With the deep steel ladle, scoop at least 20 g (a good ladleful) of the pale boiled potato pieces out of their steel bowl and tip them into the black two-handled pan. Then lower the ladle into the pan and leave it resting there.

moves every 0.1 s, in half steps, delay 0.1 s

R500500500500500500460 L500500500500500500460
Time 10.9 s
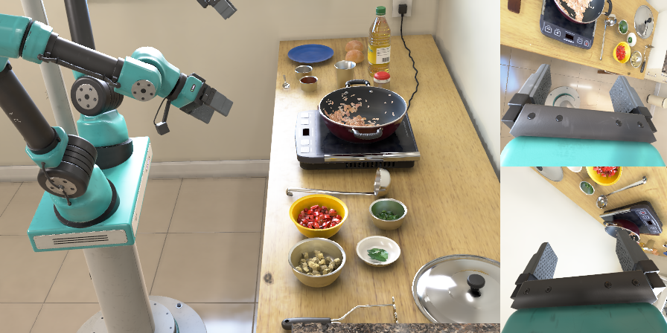C533 R470671569575566506449553568094 L476658701562574473495469405094

R504502498498500500460 L504500496496498500460
R508504496496498498460 L508502492490492502460
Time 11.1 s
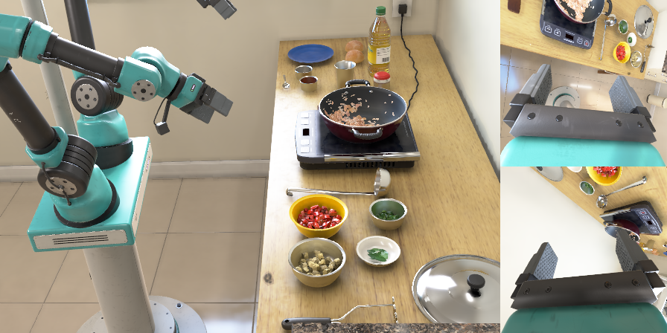C533 R470671569575566506449553568089 L476658700562574473496469405087

R516508489492496496460 L517504483480484507461
R523512483488496494460 L527508473468476511500
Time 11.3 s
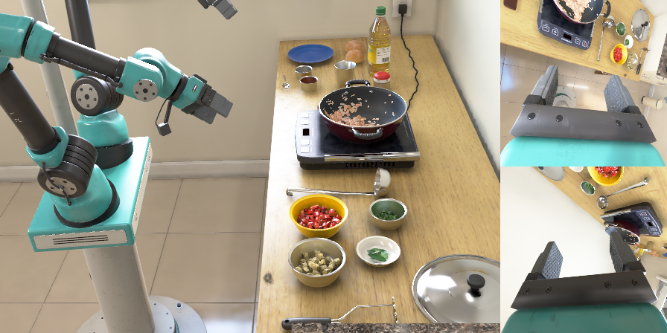C533 R471672569576565505449555566071 L477659699562573472500464407069

R535520479484492495460 L539512459455466516500
R541524475480488493466 L546516448445456520500
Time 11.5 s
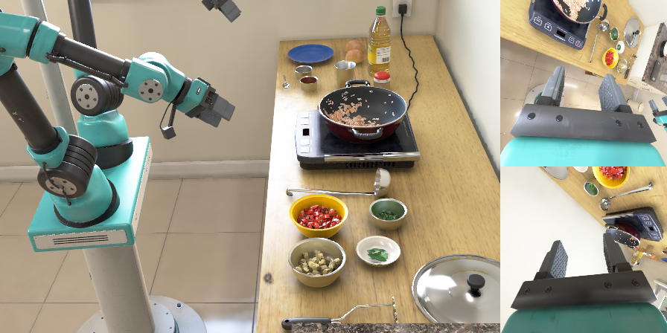C533 R474673567577564503449559562053 L481660696562572468511452413051

R547530470478486491500 L552518442437450526500
R547530470478484491500 L552518444435448528500
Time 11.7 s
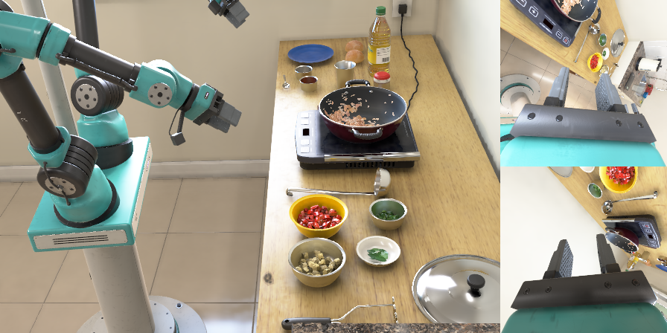C533 R479676564579562502447565554035 L486662690561570463531436430044

R547532472478482491500 L552520446437448528500
R543534474480482493500 L550522446439450528500
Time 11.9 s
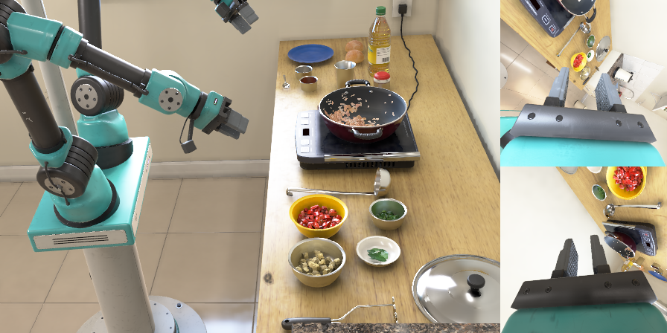C533 R485680561581559502447571545024 L492663684562567459550426454044

R541532477482482495500 L548522448441452530500
R535532479484480495500 L542522454443454530500
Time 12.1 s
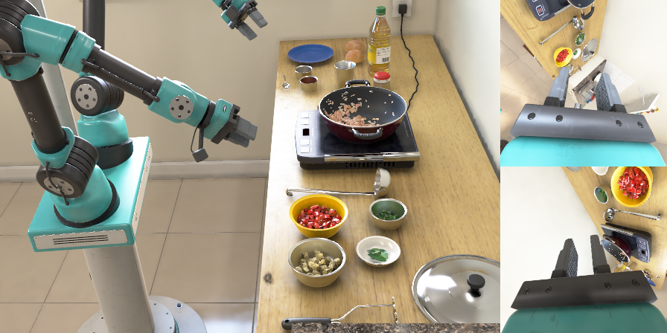C533 R489684558582557504446576536024 L497666678562564455564425482044

R535536479486478496500 L544522454443454530500
R533538481486476500500 L544524452443452530500
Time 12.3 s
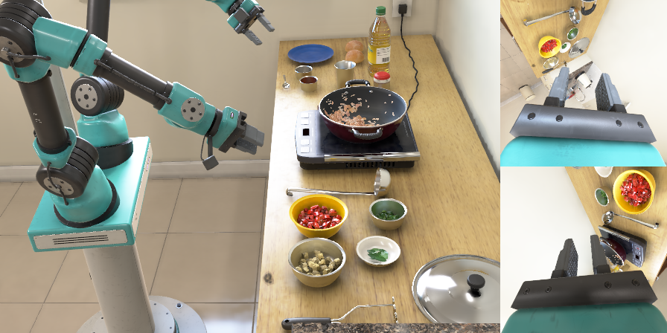C533 R493687556583555507445579527024 L502668673563562453573433510044

R535544481486474502500 L546528450441450534500
R535550479484472503500 L546534448437448536500
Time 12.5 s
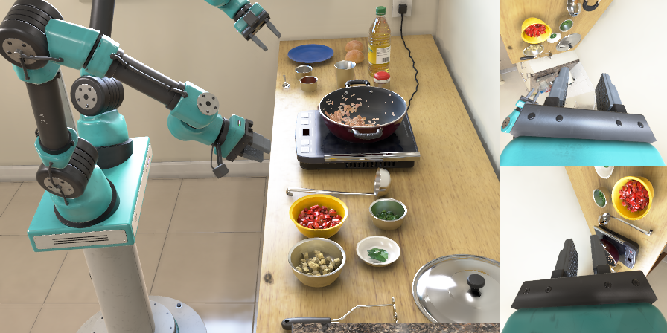C533 R497692554582556512443580518024 L507671667564559451576447537044

R531552477484472505500 L546534450437448536500
R527556475484472507500 L544538452437448538500
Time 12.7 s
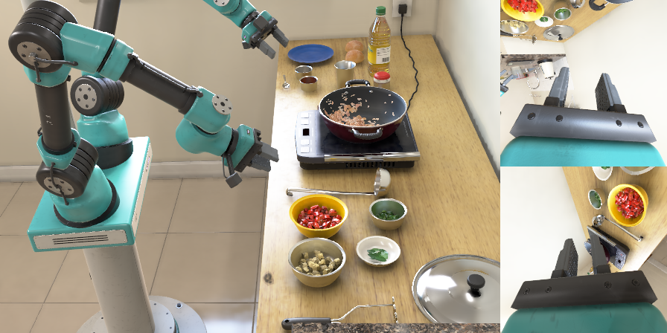C533 R501697552580557517441580507024 L512675662566556450572470562044

R523558477486472506500 L542538454437448538500
R521562475486472510500 L542542453437446538500
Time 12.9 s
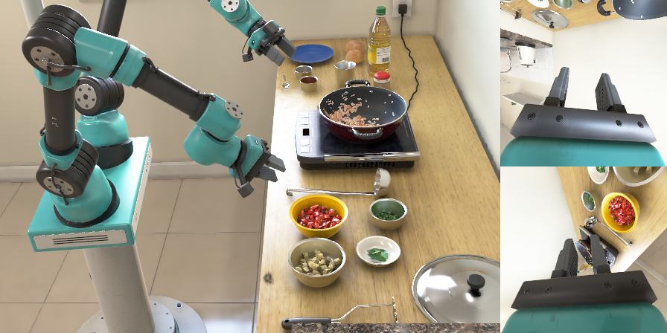C533 R504703549576560523439579496024 L517679657567555450561497579044

R517562473486472512500 L540544455437446536500
R515566471484472515500 L539548457437446538500
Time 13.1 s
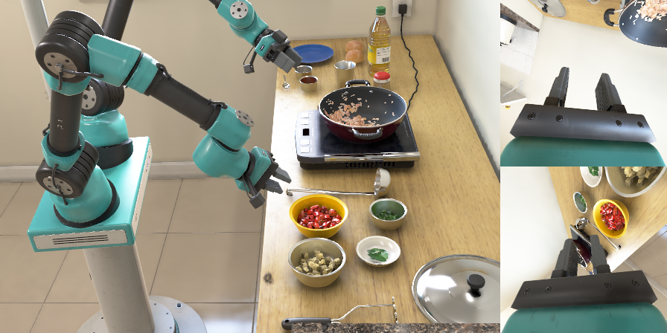C533 R506710547571564528437576485024 L521684652570553451543524587044

R513568468485472517500 L535548457437446538500
R511566466485474517500 L533550459439446536500
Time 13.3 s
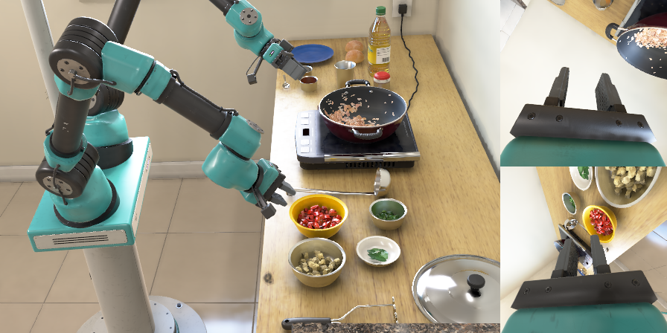C533 R507717543564570531435572474024 L525689647572552454519549585044

R507568462485474519500 L531552461441448534500
R505566462483476521500 L527556465441448534500
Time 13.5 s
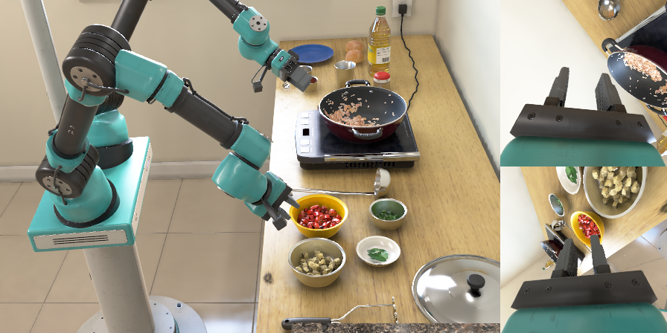C533 R509724539557575534434566464024 L529695642574552457494568573044

R504568456481476523500 L527560463439444534500
R502566454481476523500 L523562465439442532500
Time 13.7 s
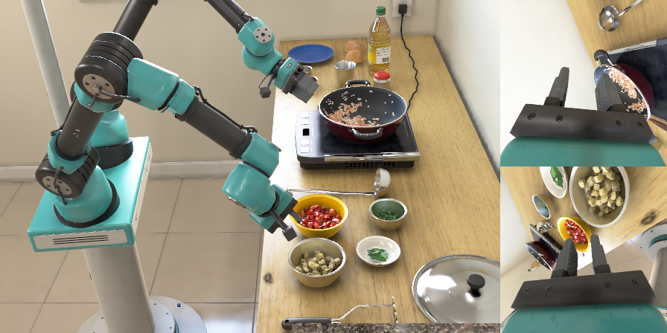C533 R509732535547582533433557453024 L532701638575553460471580553044

R500564452481478521500 L519564465439442532500
R501552458483482519500 L515568467441442530500
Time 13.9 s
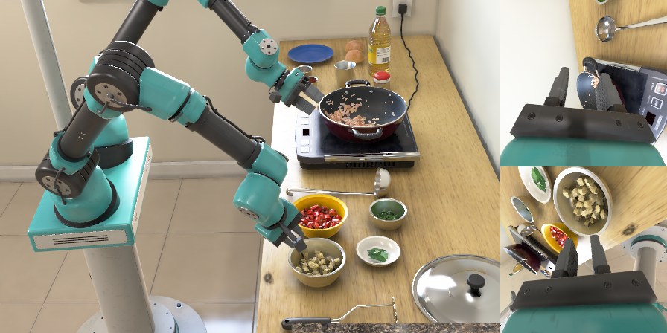C533 R509739530537588531433548444024 L534708634577554465452584525044

R501542464485486517500 L515572467441440530500
R501528474488492510500 L509574470441438528500
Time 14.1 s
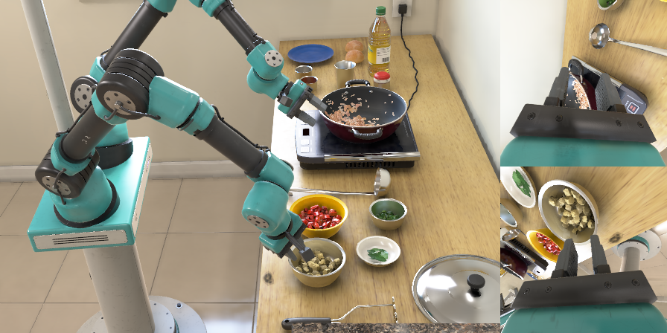C533 R509744525529592528434540437024 L536716631577556470440580495044

R499518484492496506500 L505576470441436528500
R500508492 L501574474445438524500
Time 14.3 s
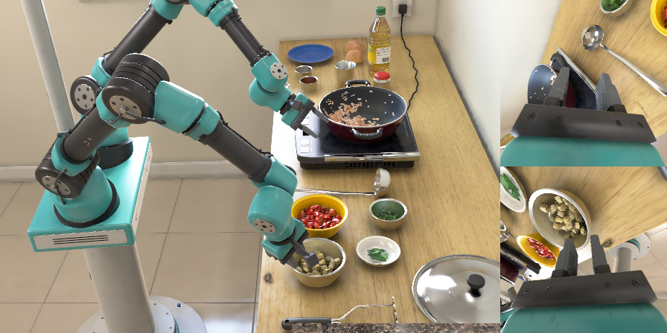C533 R509747523525593525435536433024 L536724628578558475437568463044

L499570478451442522500
R500500500500500500500 L495562480459450517500
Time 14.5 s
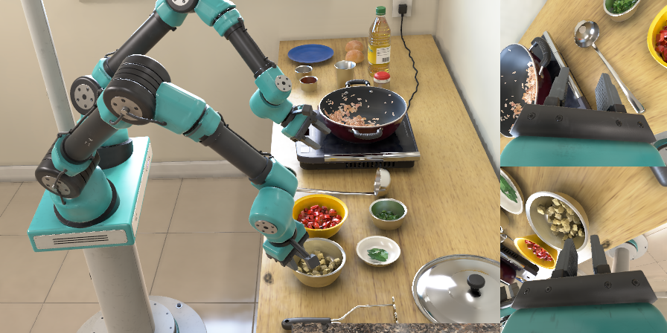C533 R509748522524594525435534433024 L537732625577561481443553437044

L495552484467456515500
L494542486474466511500
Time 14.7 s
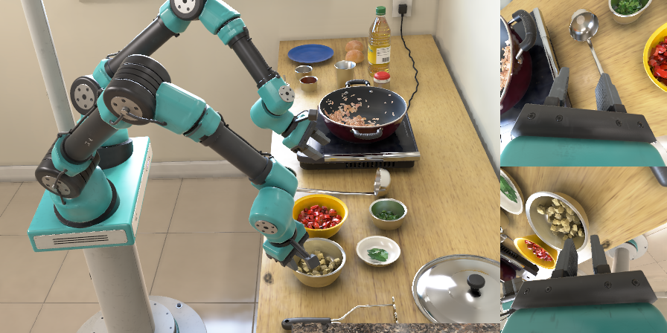C533 R509748522524594525435534433024 L536739623576563486453539420044

L494534490478472509500
L494530492482476507500
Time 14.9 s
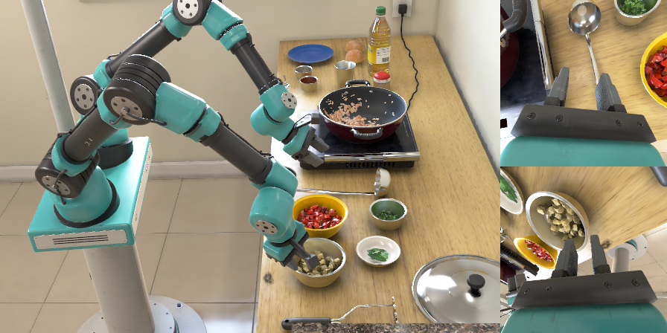C533 R509748522524594525435534433024 L535743621575565489462529412044

L496524494486480504500
L496522492488482504500
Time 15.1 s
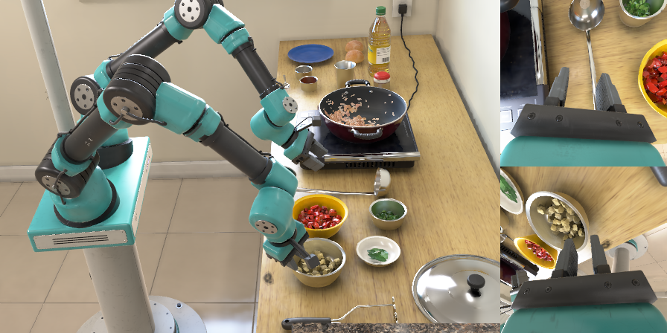C533 R509748522524594525435534433024 L535746621574566492470522407044

L496518494488484504500
L496516496490486502500
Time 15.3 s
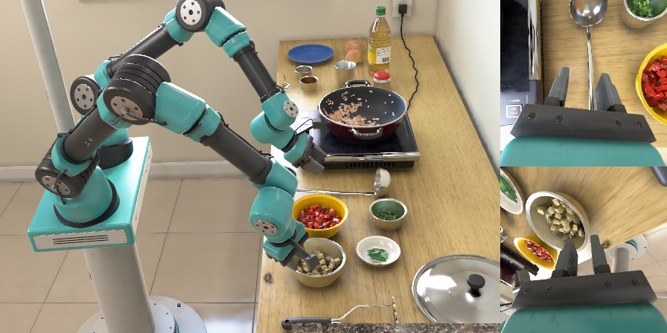C533 R509748522524594525435534433024 L535748620574567494476518405044

L496514496492488502500
L496514496492488502500
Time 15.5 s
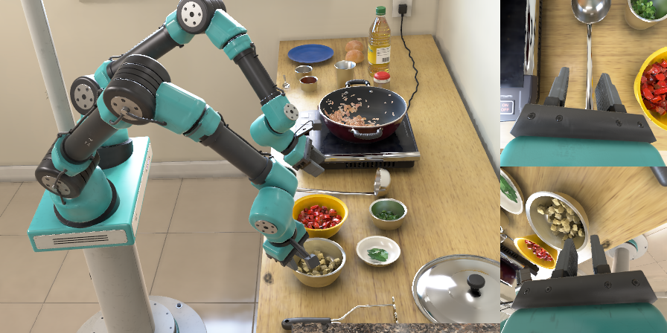C533 R509748522524594525435534433024 L534750620574568495480514403044

L498514496492490502500
L498512496494490502500
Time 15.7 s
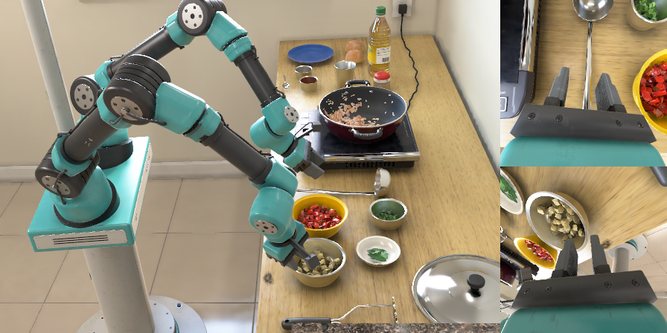C533 R509748522524594525435534433024 L534751619573568496485511402044

L496510498494490502500
L496508498496492502500
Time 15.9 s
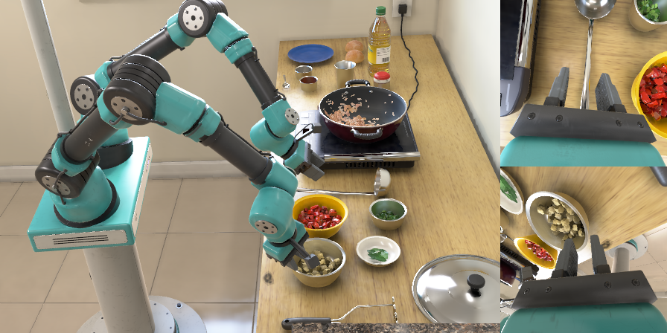C533 R509748522524594525435534433024 L533753619573569497488508401044

L498508500496496502500
hold
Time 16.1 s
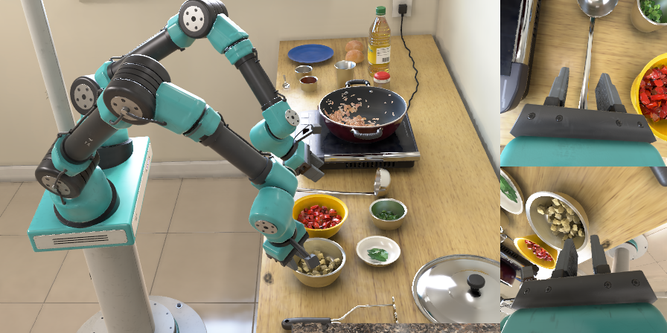C533 R509748522524594525435534433024 L533753619572569498491507401044

L500502500
hold
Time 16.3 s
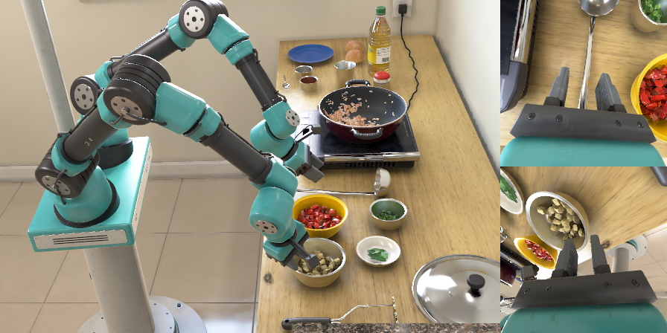C533 R509748522524594525435534433024 L533754619572569498491506401044

hold
R500508504 L504506498500498500488
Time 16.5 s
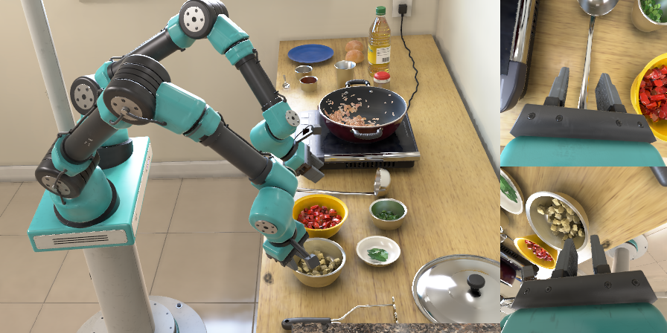C533 R509748522524594525435534433024 L533754619572569497491506401044

R502518506 L510514496
R502530510 L518526491500500500500
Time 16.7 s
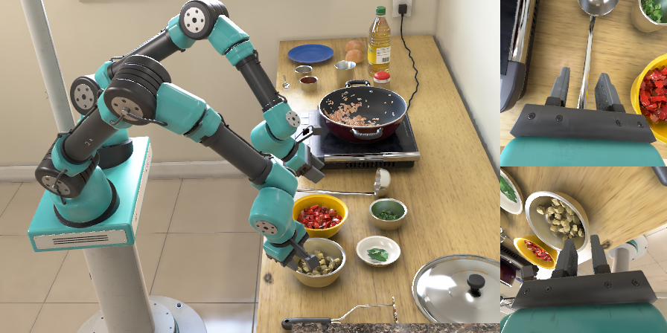C533 R510749523524594525435534433024 L534755618572570498492506401037

R502536512 L522534489
R504538512 L522540489
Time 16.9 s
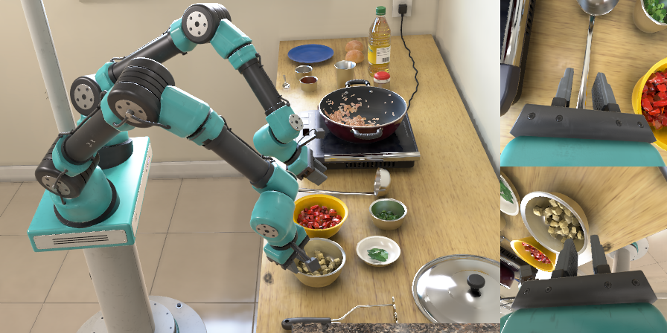C533 R510752524524594525435534433024 L536758617572570498491506401032

R506534510 L518536491
R508532510 L512530496
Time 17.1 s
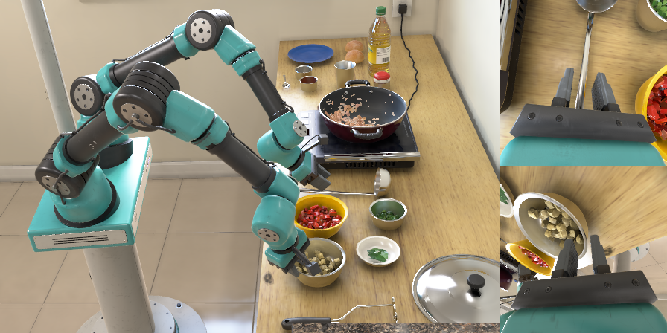C533 R510756525524594525435534433024 L538762616572570498491506401032

R508530508 L504522500
R506528508 L502510500
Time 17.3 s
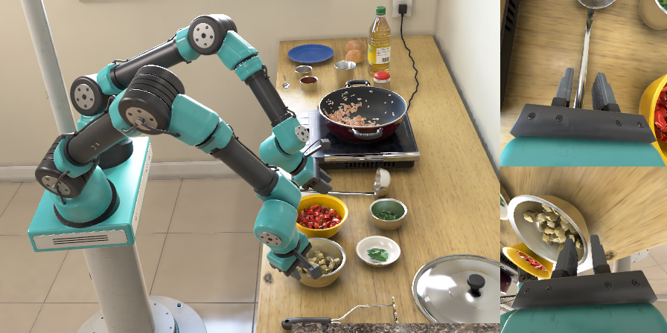C533 R511760526524594525435534433024 L539765616572570498491506401032

R504520504
R502510502 L500500500
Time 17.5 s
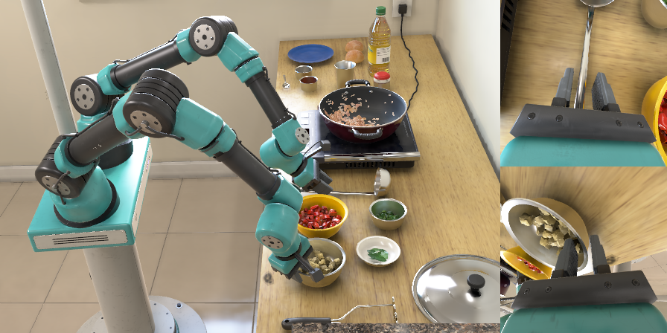C533 R512762527524594525435534433024 L539766616572569498491506401032

hold
R500500500
